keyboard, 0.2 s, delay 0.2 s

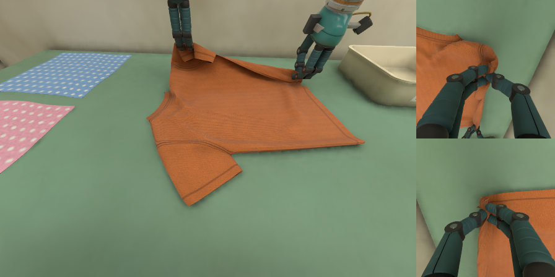R 254 192 416, 0 97 23, 2 23 -97, 0, tips 0 -5 146, 12 8 146, -12 9 146. L -57 126 430, 0 98 18, 0 -18 98, 0, tips 0 8 145, 12 -3 147, -12 -3 146. Base. Head 0 49. Camera 235, 0 75 66, 100 0 0

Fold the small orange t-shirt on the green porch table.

R> f2 w3 k1 L> f5 s8 k1 q1
